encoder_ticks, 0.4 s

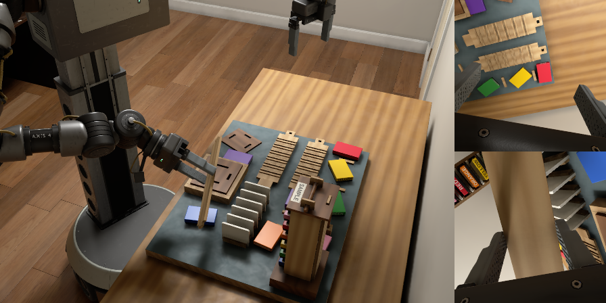R joints 56 36 -84 111 -5 -45 3, 594 -65 983, 73 50 -46, -55 4 -83, 58. L joints 129 32 -129 94 -72 31 146, 550 313 1177, 0 0 -100, 0 100 0, 110. Torso joints 815. Base. Camera 1267 -574 1756, -58 50 -64, 65 76 0
2682,2461,1089,3316,1992,1537,2080,58,3518,2410,585,3123,1228,2403,3713,110,815,0,0,2048

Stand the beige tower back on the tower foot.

2567,2395,1141,3362,2222,1470,2149,48,3517,2411,585,3124,1229,2402,3714,110,816,0,0,2048
